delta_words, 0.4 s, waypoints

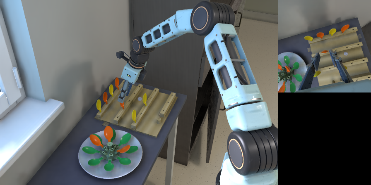R -67 865 1069, -29 95 13, 40 0 92, 40. Base. Camera 968, 0 62 78, 100 0 0

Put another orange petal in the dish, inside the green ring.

R left 9 down 30 away 4
